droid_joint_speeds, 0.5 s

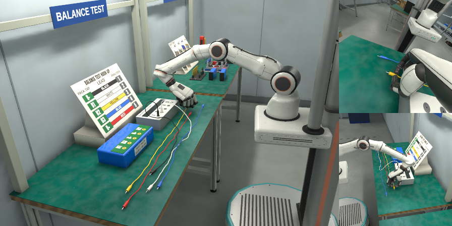R joints 17 63 56 -54 123 143, 591 -243 13, -7 -22 -97, -96 28 1, 0, tips 25 53 154, 26 78 156, 9 64 89, -14 61 80, -31 59 72. Torso joints 511. Base. Camera 229 1411 756, 26 -87 -42, -96 -26 -5

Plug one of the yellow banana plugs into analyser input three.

[0.02, -0.31, 0.02, -0.25, 0.54, -0.55, 1.00, 0.002, 0.003, -0.002, 0.000, 0.000, 0.000, 0.000, 0.000, 0.000, 0.000, 0.000, 0.000, 0.000, 0.000, 0.000, 0.000, 0.000, 0.000, 0.000]
